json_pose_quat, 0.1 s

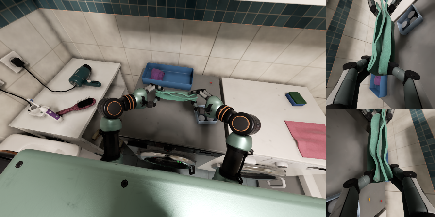R 478 -72 1052, 68 62 -39, 50 0 87, 8, tips 0 -13 146, 12 12 148, -12 14 148. L 477 83 1052, 69 -61 -38, -49 -1 -87, 11, tips 0 14 145, 12 -14 147, -12 -13 147. Base. Head 9 57. Camera 121 15 1486, 53 8 -84, 15 -99 0
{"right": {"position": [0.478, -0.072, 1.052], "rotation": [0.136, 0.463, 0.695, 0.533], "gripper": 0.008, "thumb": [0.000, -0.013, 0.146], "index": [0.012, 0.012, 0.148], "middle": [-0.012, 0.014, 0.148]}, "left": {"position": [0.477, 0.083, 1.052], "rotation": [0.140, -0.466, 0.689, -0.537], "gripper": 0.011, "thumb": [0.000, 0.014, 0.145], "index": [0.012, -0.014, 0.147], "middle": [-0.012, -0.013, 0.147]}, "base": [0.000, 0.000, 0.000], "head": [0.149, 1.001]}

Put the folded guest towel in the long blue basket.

{"right": {"position": [0.478, -0.074, 1.050], "rotation": [0.134, 0.461, 0.696, 0.534], "gripper": 0.000, "thumb": [0.000, 0.003, 0.139], "index": [0.012, -0.002, 0.142], "middle": [-0.012, 0.001, 0.142]}, "left": {"position": [0.477, 0.081, 1.051], "rotation": [0.139, -0.465, 0.691, -0.535], "gripper": 0.000, "thumb": [0.000, 0.001, 0.139], "index": [0.012, -0.002, 0.142], "middle": [-0.012, -0.002, 0.142]}, "base": [0.000, 0.016, 0.001], "head": [0.147, 1.000]}
